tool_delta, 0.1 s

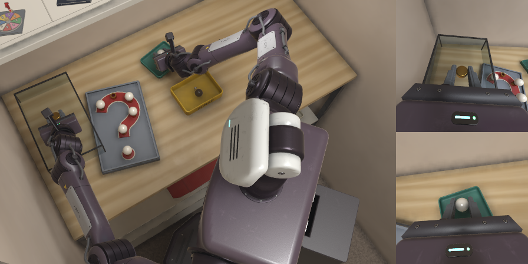R -80 1357 895, -40 66 64, 86 3 52, 29. L -391 1231 572, -38 58 72, 88 0 47, 27. Base. Camera 1406, 4 92 39, 100 -4 0

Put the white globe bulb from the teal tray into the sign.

R515487478501500499496 L501500499500500500473 B500500500
